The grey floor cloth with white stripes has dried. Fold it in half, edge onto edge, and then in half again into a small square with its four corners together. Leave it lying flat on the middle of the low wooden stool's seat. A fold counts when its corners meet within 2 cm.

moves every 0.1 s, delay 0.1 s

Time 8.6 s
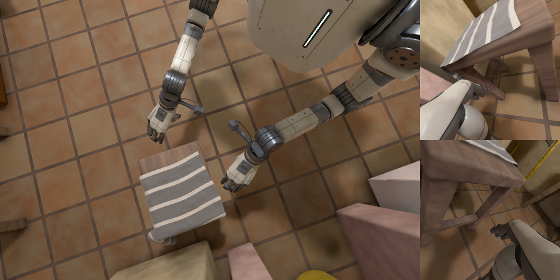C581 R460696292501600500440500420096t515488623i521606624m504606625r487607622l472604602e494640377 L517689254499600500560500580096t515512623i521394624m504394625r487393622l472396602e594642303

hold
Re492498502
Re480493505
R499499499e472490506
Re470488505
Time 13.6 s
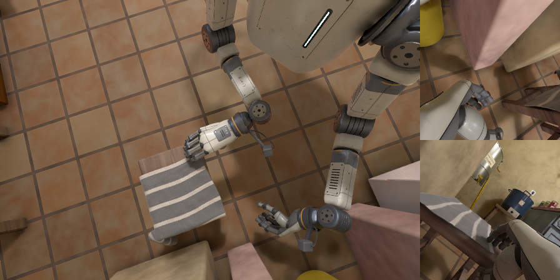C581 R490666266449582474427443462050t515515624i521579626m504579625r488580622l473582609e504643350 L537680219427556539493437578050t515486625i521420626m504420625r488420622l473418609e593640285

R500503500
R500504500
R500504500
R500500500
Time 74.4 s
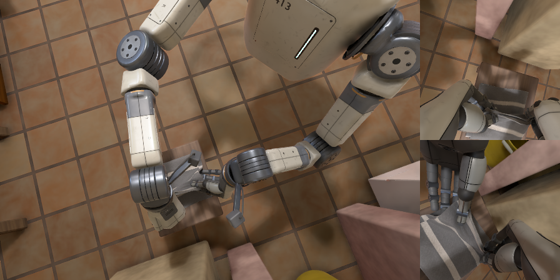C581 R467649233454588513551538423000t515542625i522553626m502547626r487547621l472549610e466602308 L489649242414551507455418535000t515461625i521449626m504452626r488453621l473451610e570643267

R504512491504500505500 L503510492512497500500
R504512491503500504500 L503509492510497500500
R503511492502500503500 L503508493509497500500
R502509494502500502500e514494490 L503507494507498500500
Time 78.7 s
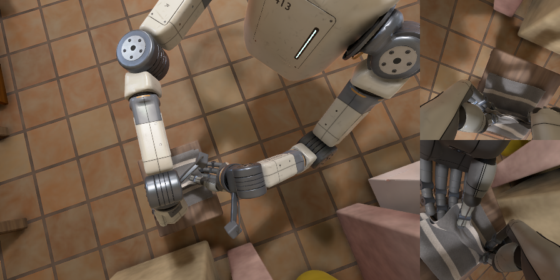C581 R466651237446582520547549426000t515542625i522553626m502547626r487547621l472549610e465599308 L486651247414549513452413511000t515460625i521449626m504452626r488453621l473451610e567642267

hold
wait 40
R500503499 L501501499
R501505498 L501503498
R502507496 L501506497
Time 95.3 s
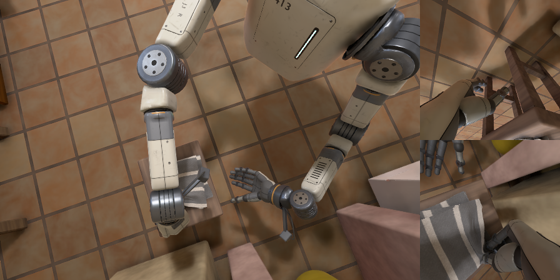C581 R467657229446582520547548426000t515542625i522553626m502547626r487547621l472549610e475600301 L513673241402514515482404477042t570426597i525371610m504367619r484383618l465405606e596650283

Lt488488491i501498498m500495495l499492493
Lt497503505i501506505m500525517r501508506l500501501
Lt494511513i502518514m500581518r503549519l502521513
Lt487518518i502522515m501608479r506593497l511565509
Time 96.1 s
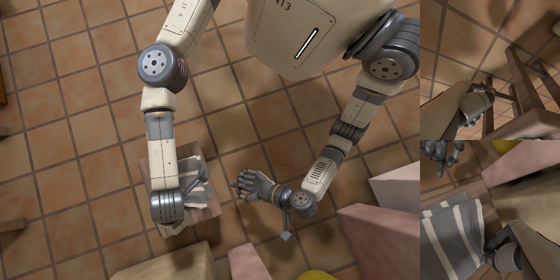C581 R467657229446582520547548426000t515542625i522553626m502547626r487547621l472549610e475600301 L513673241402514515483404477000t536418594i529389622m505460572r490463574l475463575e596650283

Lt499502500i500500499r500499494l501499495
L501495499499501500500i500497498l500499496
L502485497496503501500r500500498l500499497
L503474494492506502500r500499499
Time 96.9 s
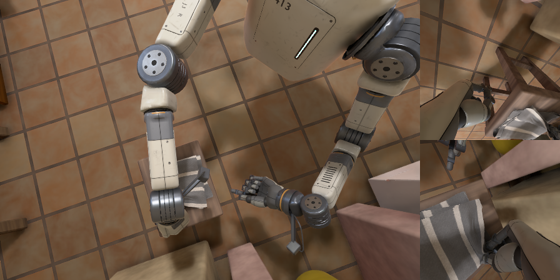C581 R467657229446582520547548426000t515542625i522553626m502547626r487547621l472549610e475600301 L514658239404515524484402494000t533422595i528394624m505460564r490462559l478462555e598647276

L492472496485511503500
L487478496487509502500
L482483496489507502500
L479489496493505502500
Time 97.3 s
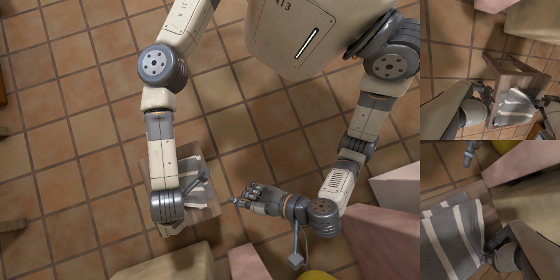C581 R467657229446582520547548426000t515542625i522553626m502547626r487547621l472549610e475600301 L511646237408518535488402518000t533422595i529394624m505460564r490462559l478462554e596643269

L477496494496503501500
L475501493
L474504492
L477504492
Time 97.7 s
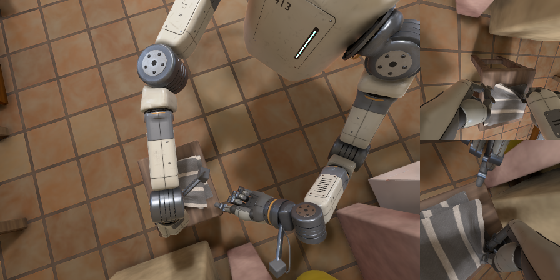C581 R467657229446582520547548426000t515542625i522553626m502547626r487547621l472549610e475600301 L501643235410519539491404526000t533422595i529394624m505460564r490462559l478462554e588642264

L481504493
L488504496
hold
hold
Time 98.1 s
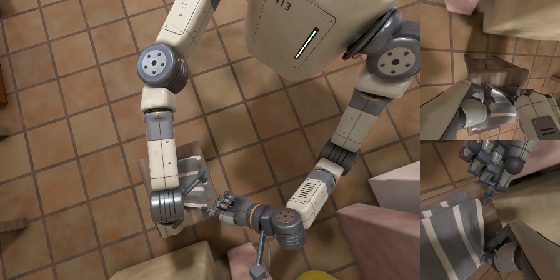C581 R467657229446582520547548426000t515542625i522553626m502547626r487547621l472549610e475600301 L493645232410519539491404526000t533422595i529394624m505460564r490462559l478462554e581640262

hold
L500501499
L499502499
L498502500
L498502501
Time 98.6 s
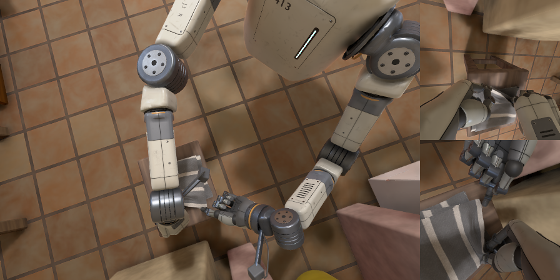C581 R467657229446582520547548426000t515542625i522553626m502547626r487547621l472549610e475600301 L493645232410519538491404526000t533422595i529394624m505460564r490462559l478462554e580640262

L498502500
L498503500
L497503500
hold
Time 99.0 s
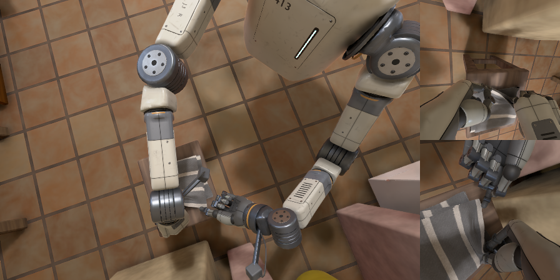C581 R467657229446582520547548426000t515542625i522553626m502547626r487547621l472549610e475600301 L492646232410519538491404526000t533422595i529394624m505460564r490462559l478462554e580641262

L498502500
L499502500
L500502500
hold
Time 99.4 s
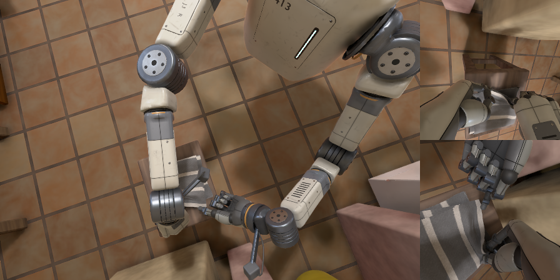C581 R467657229446582520547548426000t515542625i522553626m502547626r487547621l472549610e475600301 L491647232410519538491404526000t533422595i529394624m505460564r490462559l478462554e579641262

L500501500
hold
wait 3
L500498501
L500498502
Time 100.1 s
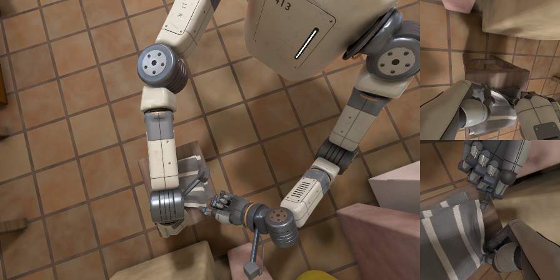C581 R467657229446582520547548426000t515542625i522553626m502547626r487547621l472549610e475600301 L491648232410519538491404526000t533422595i529394624m505460564r490462559l478462554e580641263

L499499502
L499502503
L499504502
L500505501
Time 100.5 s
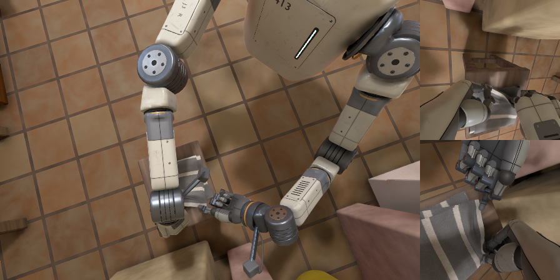C581 R467657229446582520547548426000t515542625i522553626m502547626r487547621l472549610e475600301 L491648233410519538491404526000t533422595i529394624m505460564r490462559l478462554e580641263

L500505500
L500504500
L500503500i500495497
Li500494496
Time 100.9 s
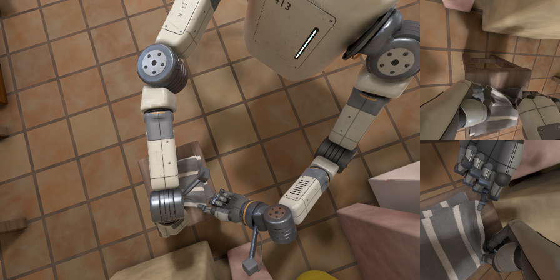C581 R467657229446582520547548426000t515542625i522553626m502547626r487547621l472549610e475600301 L491649233410519538491404526000t533422595i529396625m505460564r490462559l478462554e580642264

hold
Li500492495
Li500492494
Li500491495
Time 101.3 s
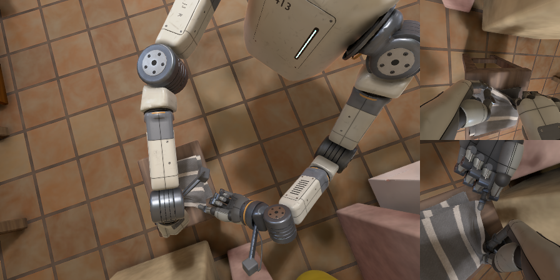C581 R467657229446582520547548426000t515542625i522553626m502547626r487547621l472549610e475600301 L490649233410519538491404526000t533422595i529395622m505460564r490462559l478462554e580642264

hold
Li500491497
Li500491497
hold
L502503500i500491498
R501500501 L504503500
R503500501 L506503501i499491498
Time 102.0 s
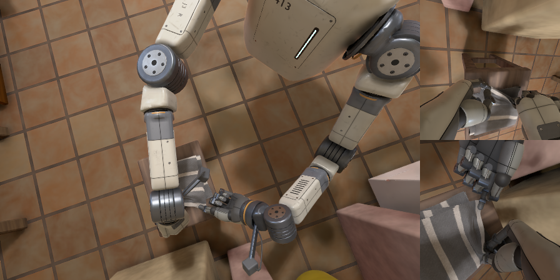C581 R467656229447582520547548426000t515542625i522553626m502547626r487547621l472549610e475600301 L491649233409519538492404526000t533422595i529393621m505460564r490462559l478462554e580642264

R504501501 L508502502
R504501502 L509502503i499490497
R504501502 L509503504
R504501501 L509503505
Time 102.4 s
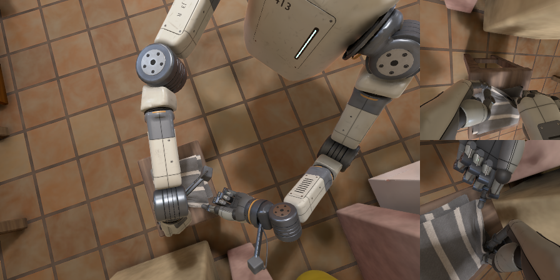C581 R469657230446582520547548426000t515542625i522553626m502547626r487547621l472549610e474600302 L493649234409518538492404527000t533422595i529391622m505460564r490462559l478462554e582642264

R504501501 L509503505i498491496
R505500501 L509503505
R504500501 L509503505i498491495
R503501501 L508503505i498491495
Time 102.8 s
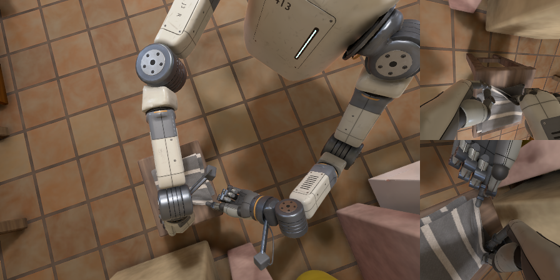C581 R471657230446582520547548426000t515542625i522553626m502547626r487547621l472549610e474600302 L496649236409518538492404527000t533422595i529391622m505460564r490462559l478462554e585643266

R502501501 L506503504
L504503503i497491496
hold
R500500500
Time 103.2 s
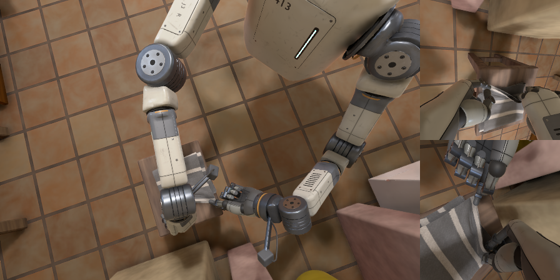C581 R472657230446582520547548426000t515542625i522553627m502547626r487547621l472549610e474600302 L498648238409518538492404527000t533422595i529390621m505460564r490462559l478462554e587644267

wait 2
R501500500 L502501500i498491497
R502499500 L502498499
R502498501500500499500 L503496498
R501497501499500499500 L504494496500502498500i498494498
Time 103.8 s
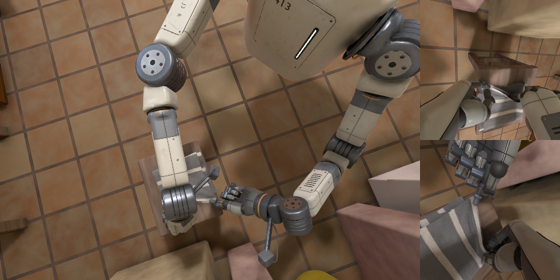C581 R473657231447582520547548426000t515542625i522553627m502547626r487547621l472549610e473600302 L498647237410519538491404526000t533422595i528386620m505460564r490462559l478462554e587643266

R500495500498500497500 L504494493499505497500i499496498
R500492500497500495500e490496506 L502495490497508497500i501501501
R499490500495500494500e486496508 L501496488496511496500i502504502
R499490500493500493500 L502497486495514494500i502506502
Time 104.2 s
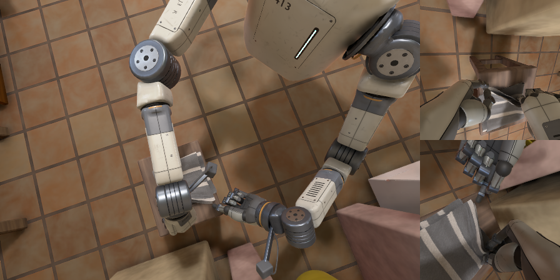C581 R472654231451586517549543424000t515542625i522553626m502547626r487547621l472549610e471600304 L500646234414523546490405530000t533422595i527383619m505460564r490462559l478462554e586641262

R499490500493500492500 L502497486494515494500i501504501
R498490501494500492500 L502498486494514495500i501503501
R498492500495500494500 L501499489495511495500i500502501
R499495500496500496500 L501499492497508496500
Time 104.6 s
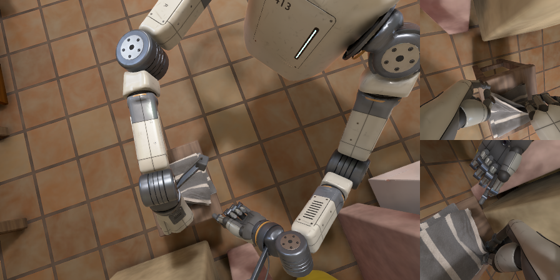C581 R472650230462592507553528420000t515542625i522553626m502547626r487547621l472549610e463600310 L501645229429536561490409541000t533422595i529389621m505460564r490462559l478462554e580631252

R499497500
L500500499499501500500
hold
L500500500500500500500
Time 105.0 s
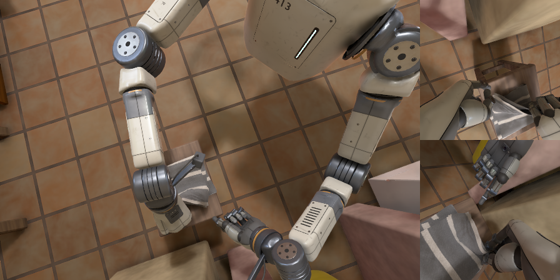C581 R472649230463593505554526420000t515542625i522553626m502547626r487547621l472549610e462600310 L501645228432538563490410543000t533422595i529390622m505460564r490462559l478462554e579630251

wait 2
Lt500507507i498501500m500499500
Lt497527523i494502502m501499503r500500501
Lt490562532i491503502m501499505r500499503l501500501
Lt486572524i492504502m501498508r500500503l501499503
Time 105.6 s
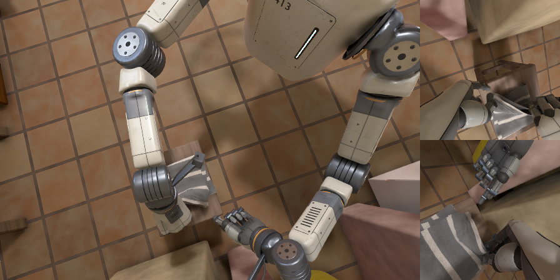C581 R472649230463593506554526420000t515542625i522553626m502547626r487547621l472549610e462600310 L501645228432538563490410543000t532435609i525390622m506459566r490462559l478462554e579630251

Lt486562508i492504501r500498505
Lt490539496m500498505r500499504l501500502
Lm500498503l500500502
hold
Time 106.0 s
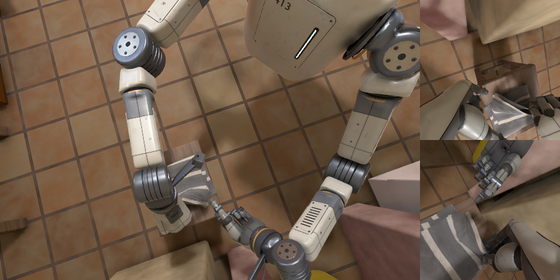C581 R472649230463593506554526420000t515542625i522553626m502547626r487547621l472549610e462600310 L501645228432538563490410543065t517506625i516395624m506457573r490461565l479462557e579630251

Lt499504499r500499501
Lt500497501i500502501l500499501
Lt500483501i500511501
L499501500499500501500t500484501i500511501
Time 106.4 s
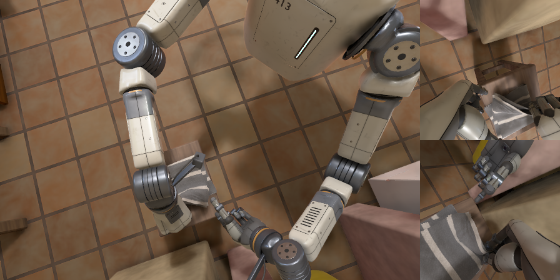C581 R472649230463593506554526420000t515542625i522553626m502547626r487547621l472549610e462600310 L501645228432538563490410543069t515510624i515396624m506456574r490460566l478461559e579630251

L498502500t500488500i500514500
L497502499t500490500i500513500
L495503499i500506500
L494504500i500506500
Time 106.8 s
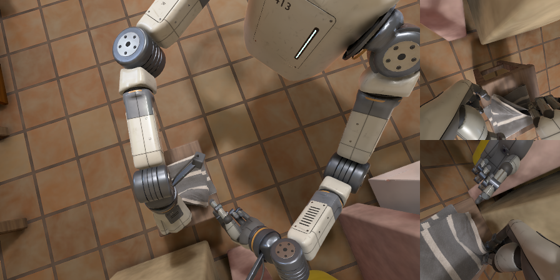C581 R472649230463593506554526420000t515542625i522553626m502547626r487547621l472549610e462600310 L500646227432537563491410543043t515493624i515414625m506456574r490460566l478461559e579630251

L494505500t500494500i500505500m500500499
L494505499t500501500i500502500m500501500
L493506499t500496499i500506500m500500499
L493506499t500502500i500499500m500500501
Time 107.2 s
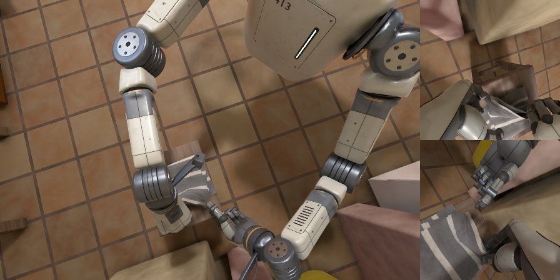C581 R472649230463593506554526420000t515542625i522553626m502547626r487547621l472549610e462600310 L498648227432537563491410543035t515488625i515418625m506457574r490460566l478461559e577630252

L494505499
L494505499
L495504500
L496503500
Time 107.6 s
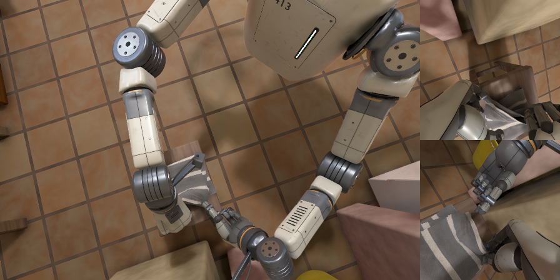C581 R472649230463593506554526420000t515542625i522553626m502547626r487547621l472549610e462600310 L495650227432537563491410543037t515489625i515418625m506456575r490460566l478461559e574630252

L497502500
L497501500
hold
hold
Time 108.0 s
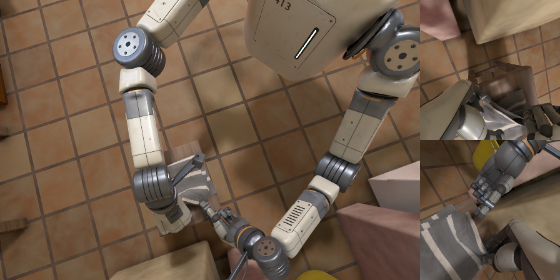C581 R472649230463593506554526420000t515542625i522553626m502547626r487547621l472549610e462600310 L493651227432537563491410543037t515489625i515417625m506456575r490460566l478461559e573630252

L497500500500502501500t500503500i500498500
L494500501500504501500t500508500i500492500
L490500502499506502500
L487499504499507503500
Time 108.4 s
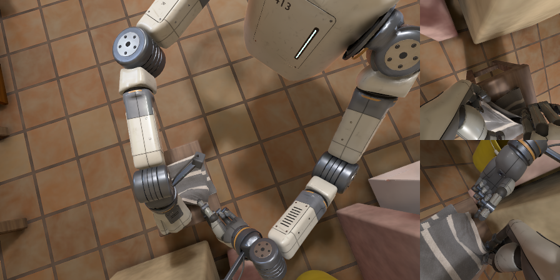C581 R472649230463593506554526420000t515542625i522553626m502547626r487547621l472549610e462600310 L492651227434537566494410544044t515493625i515413625m506456575r490460566l478461559e572629252

L486499506499509503500
L487500507499510503500
L488501509499509504500
L491501510499507503500
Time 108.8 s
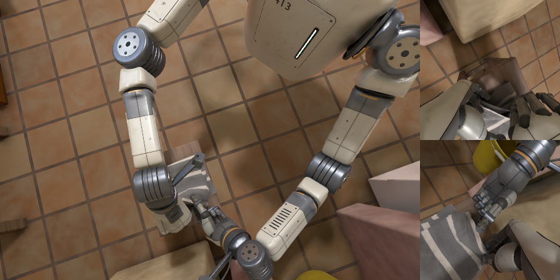C581 R472649230463593506554526420000t515542625i522553626m502547626r487547621l472549610e462600310 L486650230442535574504411545049t516497625i515410625m506456575r490460566l478461559e566627251

L494501511499505502500
L498500510
L502500508
L506499506
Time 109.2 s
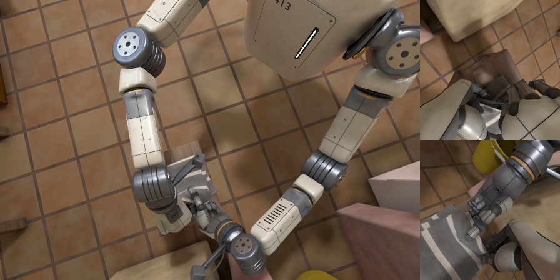C581 R472649230463593506554526420000t515542625i522553626m502547626r487547621l472549610e462600310 L484651235445534577509412546049t516497625i515410625m506456575r490460566l478461559e565628252

L509498504
L509497503
L509496502
L509495501
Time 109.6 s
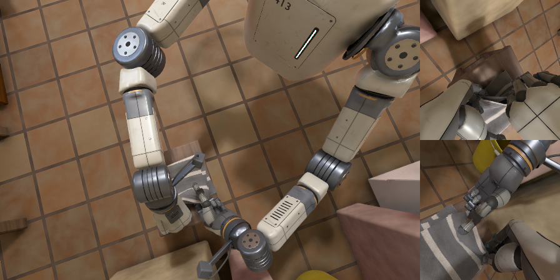C581 R472649230463593506554526420000t515542625i522553626m502547626r487547621l472549610e462600310 L488650237445534577509412546049t516497625i515410625m506456575r490460566l478461559e568630253

L507495500
L504497500
L502498500
hold
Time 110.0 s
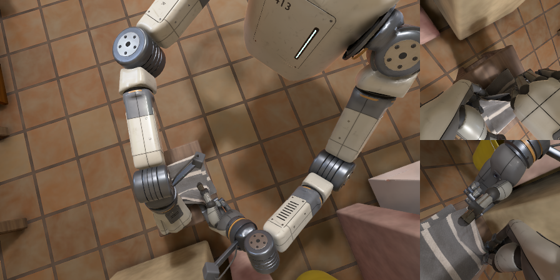C581 R472649230463593506554526420000t515542625i522553626m502547626r487547621l472549610e462600310 L491648237445534576509412546049t516497625i515410625m506456575r490460566l478461559e570631253

hold
L500500500501497499500
L500498501502494498500
L501497501503490496500
L501496501504487495500
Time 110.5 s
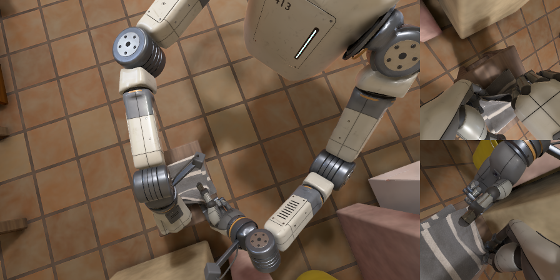C581 R472649230463593506554526420000t515542625i522553626m502547626r487547621l472549610e462600310 L491648237442534575506411545049t516497625i515410625m506456575r490460566l478461559e571631253

L501496502505485495500
L500496503505486495500
L500497502504489496500
L500497501503492497500
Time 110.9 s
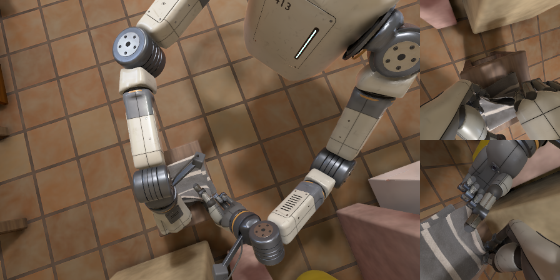C581 R472649230463593506554526420000t515542625i522553626m502547626r487547621l472549610e462600310 L490646237431534563490408538049t516497625i515410625m506456575r490460566l478461559e572633255

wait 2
L500500500500500500500
hold
Lt500496500i500506500
L500502501498500499500
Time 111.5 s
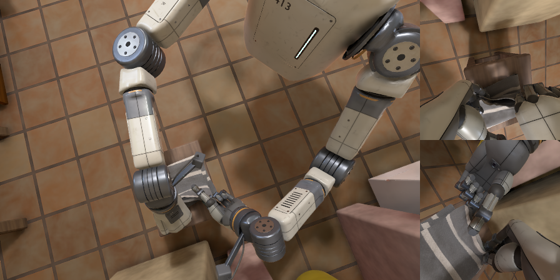C581 R472649230463593506554526420000t515542625i522553626m502547626r487547621l472549610e462600310 L490645237427534559485408535049t516497625i515410625m506456575r490460566l478461559e572633255

L500503501496501498500i500506500
L500503502493501497500t500496500i500506500
L500502503491502496500i500505500
L500503504489502495500t500497500i500505500
